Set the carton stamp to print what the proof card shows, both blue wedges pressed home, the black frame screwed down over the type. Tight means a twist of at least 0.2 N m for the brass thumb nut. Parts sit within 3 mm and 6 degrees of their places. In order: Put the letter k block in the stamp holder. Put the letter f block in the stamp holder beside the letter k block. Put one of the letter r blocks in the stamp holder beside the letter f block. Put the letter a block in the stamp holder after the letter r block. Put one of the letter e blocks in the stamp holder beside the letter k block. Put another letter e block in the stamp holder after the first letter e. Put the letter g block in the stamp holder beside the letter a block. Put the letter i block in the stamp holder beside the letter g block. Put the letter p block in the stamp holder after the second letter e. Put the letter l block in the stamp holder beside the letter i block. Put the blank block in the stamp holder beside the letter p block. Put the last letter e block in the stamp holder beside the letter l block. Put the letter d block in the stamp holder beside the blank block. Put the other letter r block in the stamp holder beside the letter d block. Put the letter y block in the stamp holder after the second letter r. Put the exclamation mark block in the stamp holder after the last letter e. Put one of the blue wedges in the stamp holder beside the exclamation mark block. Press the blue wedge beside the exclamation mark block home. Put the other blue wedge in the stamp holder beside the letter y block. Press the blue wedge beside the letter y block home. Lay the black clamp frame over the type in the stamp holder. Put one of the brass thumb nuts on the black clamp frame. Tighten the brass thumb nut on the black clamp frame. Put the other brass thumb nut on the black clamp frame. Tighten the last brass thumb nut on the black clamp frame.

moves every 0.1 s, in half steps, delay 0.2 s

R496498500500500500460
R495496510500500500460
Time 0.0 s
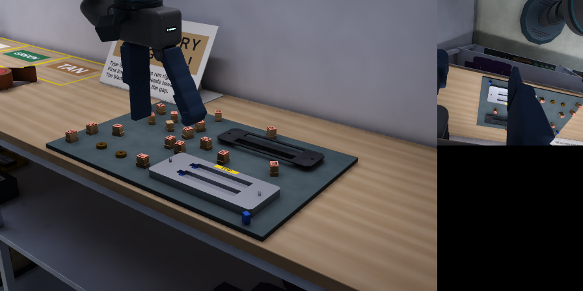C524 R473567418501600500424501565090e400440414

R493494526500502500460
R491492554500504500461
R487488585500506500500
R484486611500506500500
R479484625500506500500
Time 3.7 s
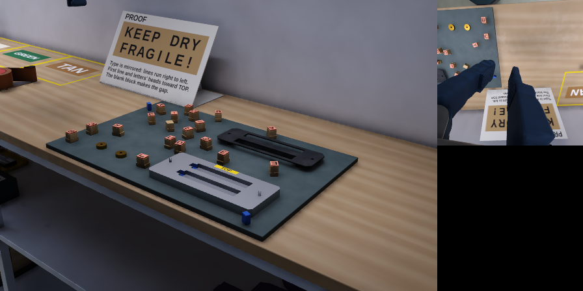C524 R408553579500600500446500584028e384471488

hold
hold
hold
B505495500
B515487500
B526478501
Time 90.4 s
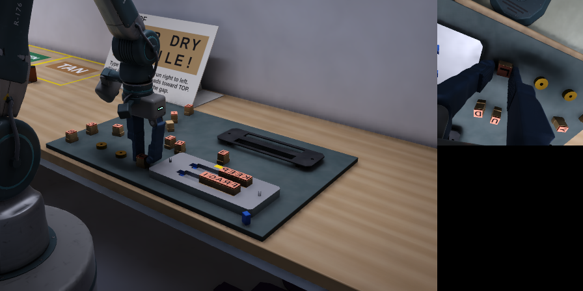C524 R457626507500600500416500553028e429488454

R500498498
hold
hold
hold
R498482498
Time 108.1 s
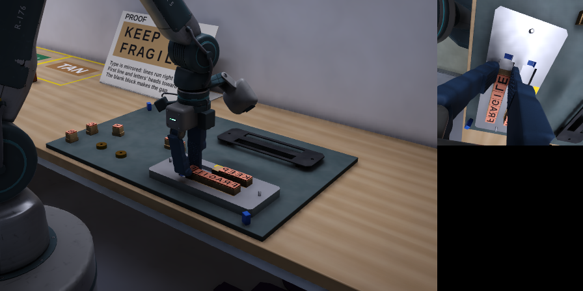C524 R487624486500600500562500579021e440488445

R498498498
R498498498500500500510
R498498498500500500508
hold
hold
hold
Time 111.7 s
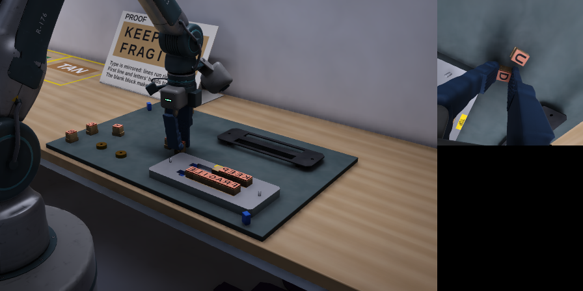C524 R479626524500600500543500590021e441497466

hold
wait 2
R500482498
R500462496500496500500
R503438488500476500500
R507428478500452500500
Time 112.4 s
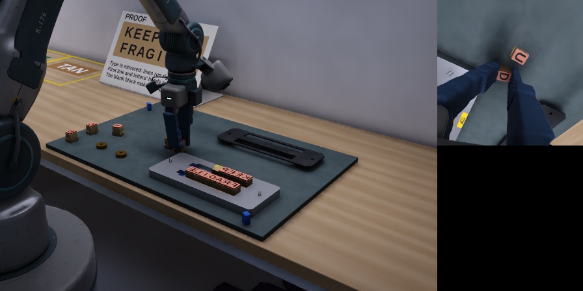C524 R479624524500600500543500590020e440496466

R512448465502424500500
R517478455502402502500
R519496451500392502500
R519498451500392500500
R517498451500390500500
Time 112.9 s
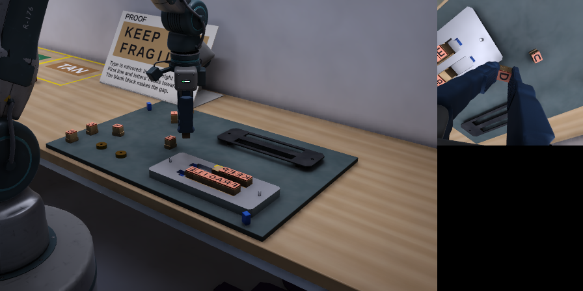C524 R482613516500600501481499598020e437491456

R517496451500390500500
R517498451500390500500
R517498451500390500500
R517498451500390500500
R517498451500392500500
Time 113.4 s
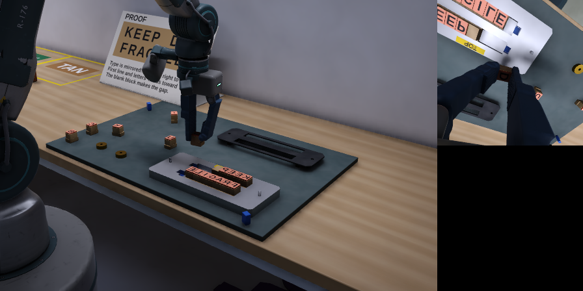C524 R487613504500600501406500535020e437488449

R517498451498392500500
R517500453498394498500
R514508461500408498500
R510516469500428500500
R505526480498458500500
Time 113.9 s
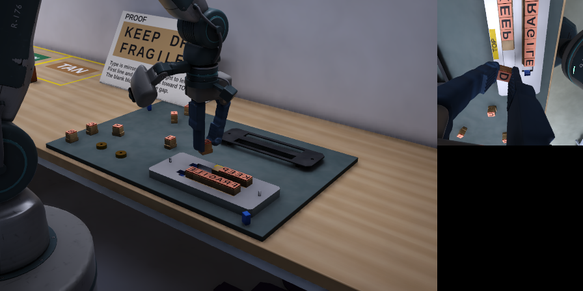C524 R492613491500600500420500440020e437487443

R500530492498484500500
R500520498
hold
R498498498
hold
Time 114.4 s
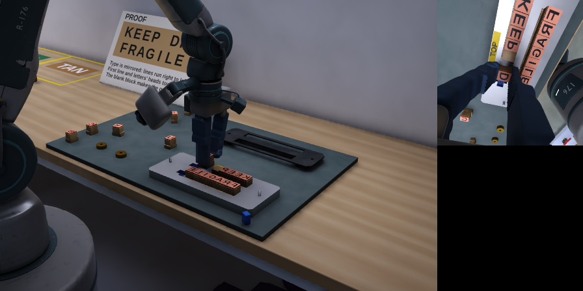C524 R493619488499600500438499421020e441488445

R498498500
hold
hold
R498498500
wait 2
R500504498
R502510498
R502514496
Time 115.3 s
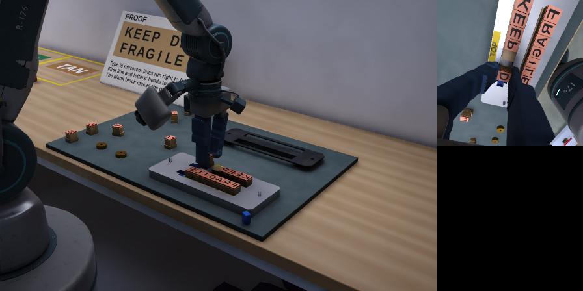C524 R493619488500600500438500421020e441488445

R500514496
R496512496
R496510498
R496506498500498498500
hold
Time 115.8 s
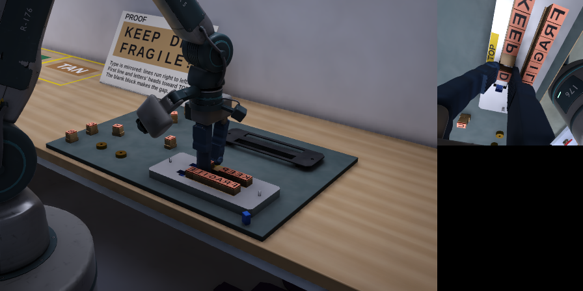C524 R494623487500600500438500421020e443489446

R496500498500500500500
hold
R498500498500500502510
R498500498500500500508
hold
hold
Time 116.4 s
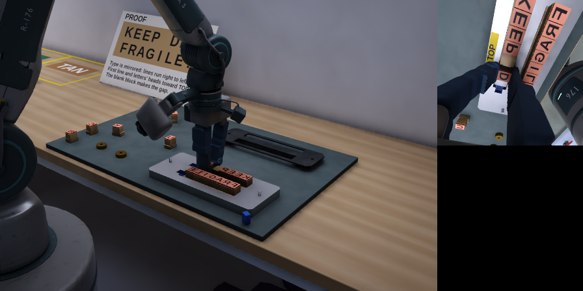C524 R494624487500600500439500421020e443490446

hold
R496496500
R494492498
R496478498
R498464504500504500500
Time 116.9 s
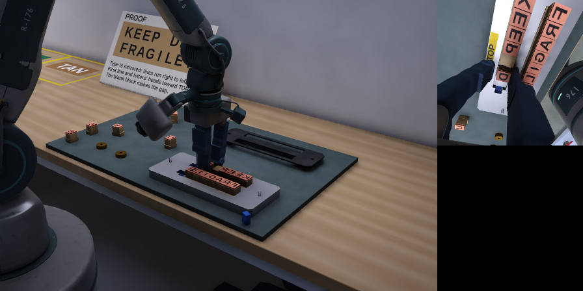C524 R494624487500600500439500421028e443490446

R496450530500526500500
R492444562500552500500
R488462595500578500500
R485486615500596500500
R485500623500604502500
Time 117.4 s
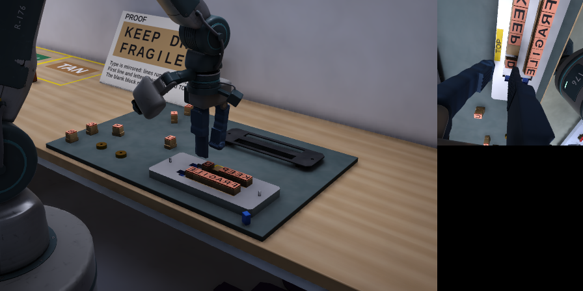C524 R493614494501600500424500434028e439488445

R485500623500604500500
R485498623502604500500
R485498625502604498500
R487500625502606498500
R487500625502606498500
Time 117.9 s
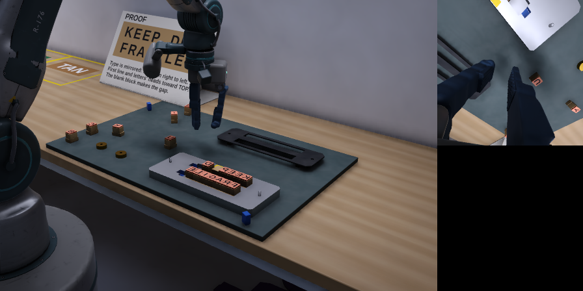C524 R489613526500600499402500522028e442495463

R487500623502604500500
R487500625502604498500
R487500625502604498500
R487502623502602498500
R487512613502596498500
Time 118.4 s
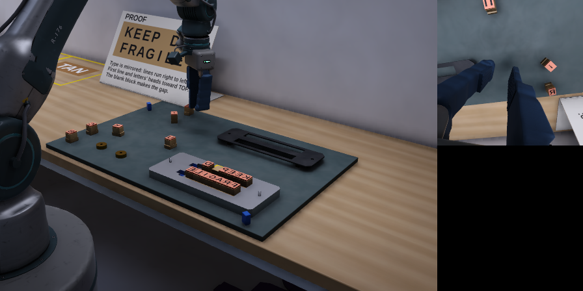C524 R486613559500600498464502593028e444510483

R488524599502584498500
R492530570502560498500
R498528538504534498500
R501514514504514500500
hold
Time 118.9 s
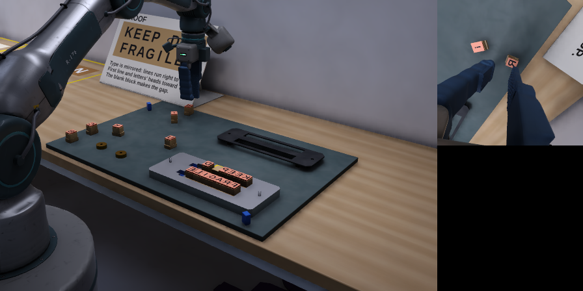C524 R483617587500600498542502591028e446534502

hold
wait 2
R500498496
R502498494
hold
hold
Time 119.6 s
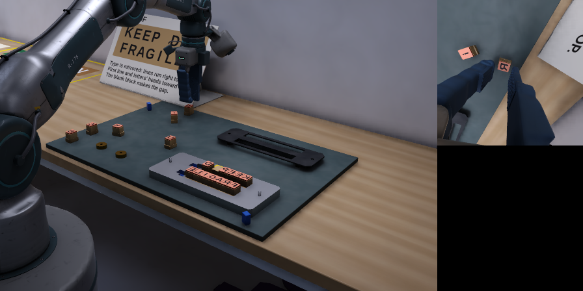C524 R483619589500600500548500588028e446537503

hold
R500508496
R500522494
R500530494
R500526496
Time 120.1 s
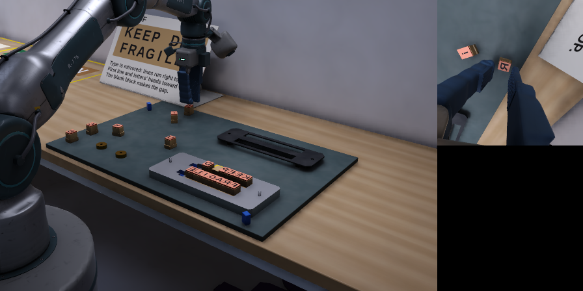C524 R484621589500600500548500588028e446537503

R498514496
R498504496
hold
hold
R500496496500502498472
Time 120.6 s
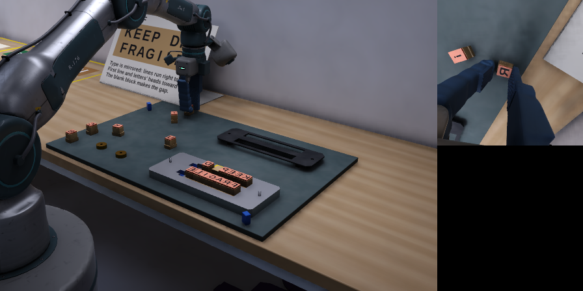C524 R483626589500600500548500588028e447538504

hold
R498496496500500500500
R500498498
hold
hold
hold
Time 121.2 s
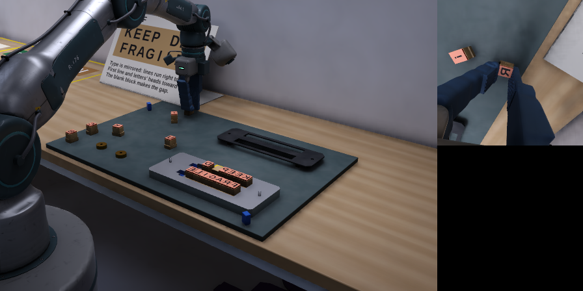C524 R483626589500600500548500588020e446538504

R500482496
R500462494500498500500
R501432484500490500500
R500418468500474500500
R504434432502442500500
